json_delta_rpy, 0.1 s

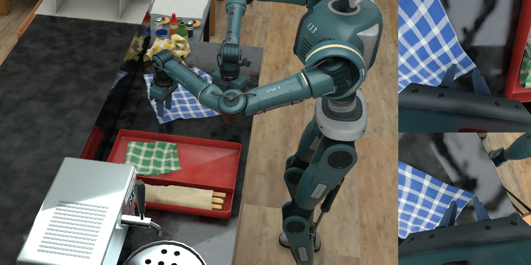R 372 74 38, 1 0 -100, -91 41 -1, 38. L 584 149 40, 1 0 -100, 36 93 0, 38. Base. Camera 245 1690 1359, 10 -73 -67, -99 -15 1

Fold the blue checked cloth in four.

{"right": {"position": {"x": -0.2, "y": -0.2, "z": -4.1}, "rotation": {"roll": 0.0, "pitch": 0.0, "yaw": 0.2}}, "left": {"position": {"x": 0.0, "y": 0.6, "z": -3.9}, "rotation": {"roll": 0.0, "pitch": 0.0, "yaw": 0.5}}}
